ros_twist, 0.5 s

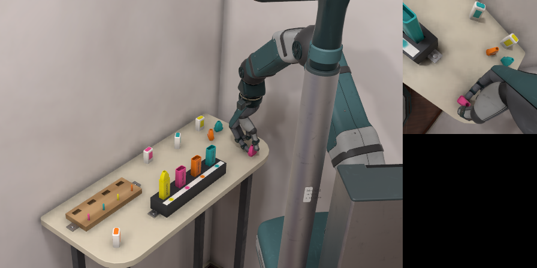R 577 132 25, -40 -40 -83, 62 55 -56, 9, tips 15 30 124, 15 65 125, 6 43 74. Base. Camera -905 455 1083, 82 -10 -56, -10 -99 3

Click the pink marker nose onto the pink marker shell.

twist: {linear: {x: 0.000, y: 0.000, z: 0.000}, angular: {x: 0.00, y: 0.00, z: 0.00}}
gripper: {position: 0.000}
thumb: {thumb_x: 0.000, thumb_y: 0.008, thumb_z: 0.000}
index: {index_x: 0.002, index_y: -0.013, index_z: 0.001}
middle: {middle_x: 0.000, middle_y: 0.000, middle_z: 0.000}
cmd_vel: {linear: {x: 0.000, y: 0.000}, angular: {z: 0.000}}
